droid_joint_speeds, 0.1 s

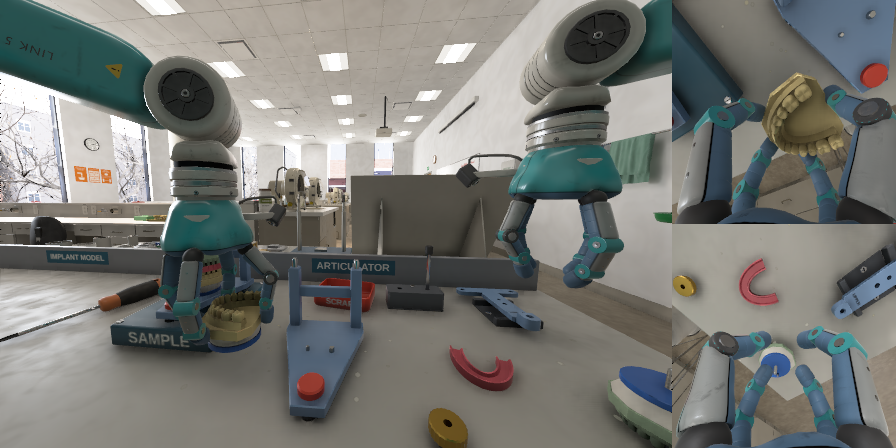R joints 96 75 -83 121 -76 82 -22, 394 -259 128, 0 0 -100, -7 -100 0, 38, tips 0 -25 123, 25 0 123, 0 26 123, -26 0 123. L joints 102 46 -92 109 -78 72 -7, 410 109 76, 0 -1 -100, 5 -100 1, 55, tips 0 53 123, 30 0 122, 0 -15 122, -29 0 122. Torso joints 387. Base. Camera 170 -6 202, 99 -7 -11, -7 -100 0

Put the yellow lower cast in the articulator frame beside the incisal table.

[-0.01, 0.00, 0.00, 0.00, -0.01, -0.01, -0.01, 0.70, 0.000, 0.000, 0.000, 0.000, 0.000, 0.000, 0.000, 0.000, 0.000, 0.000, 0.000, 0.000, 0.22, -0.29, -0.11, -0.24, 0.24, -0.08, 1.22, 0.68, 0.000, 0.000, 0.000, 0.000, 0.000, 0.000, 0.000, 0.000, 0.000, 0.000, 0.000, 0.000, 0.003, 0.000, 0.000, 0.00]
